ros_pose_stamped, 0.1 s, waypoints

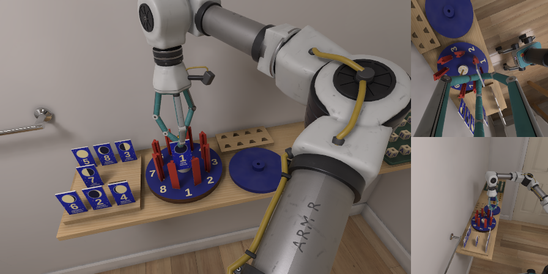R 582 -302 192, -7 4 -100, -56 83 7, 0, tips 0 -5 198, 6 5 199, -5 1 198. Base. Camera 101 -262 592, 75 -17 -64, -27 -96 -7
pose: {position: {x: 0.5821, y: -0.3017, z: 0.1917}, orientation: {x: 0.291, y: -0.956, z: -0.029, w: 0.029}}
gripper: {position: 0.0000}
thumb: {thumb_x: 0.0000, thumb_y: -0.0046, thumb_z: 0.1979}
index: {index_x: 0.0065, index_y: 0.0052, index_z: 0.1991}
middle: {middle_x: -0.0050, middle_y: 0.0010, middle_z: 0.1978}
base: {forward: 0.0000, left: 0.0000, turn_left: 0.000}

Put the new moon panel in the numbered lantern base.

pose: {position: {x: 0.5823, y: -0.3022, z: 0.1429}, orientation: {x: 0.289, y: -0.956, z: -0.029, w: 0.029}}
gripper: {position: 0.0245}
thumb: {thumb_x: 0.0000, thumb_y: 0.0125, thumb_z: 0.1907}
index: {index_x: -0.0185, index_y: -0.0110, index_z: 0.1861}
middle: {middle_x: 0.0179, middle_y: -0.0104, middle_z: 0.1859}
base: {forward: 0.0000, left: 0.0003, turn_left: 0.000}
